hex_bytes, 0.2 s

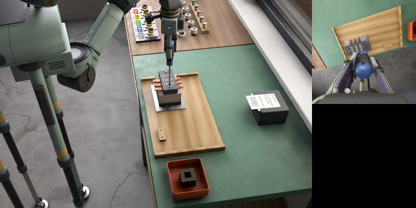R 39 736 1051, 0 100 0, -14 0 -99, 31. Base. Camera 1012, -1 69 72, 100 1 0

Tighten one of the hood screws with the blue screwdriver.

7FF80980080080248AD1D800800800
